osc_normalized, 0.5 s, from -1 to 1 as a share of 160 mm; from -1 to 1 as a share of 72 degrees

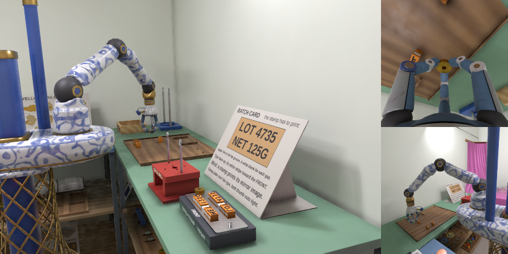R 467 374 69, 0 0 -100, -5 100 0, 22, tips 0 -20 144, 16 9 144, -17 10 145. Base. Camera 96 -1410 422, 32 93 -18, 94 -33 -3

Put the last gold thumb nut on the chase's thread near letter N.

[0.000, 0.000, 0.000, 0.000, 0.000, 0.000, 0.90, 0.000, 0.000, 0.000, 0.000, 0.000, 0.000, 0.000, 0.000, 0.000, 0.000, -0.203, 0.000]
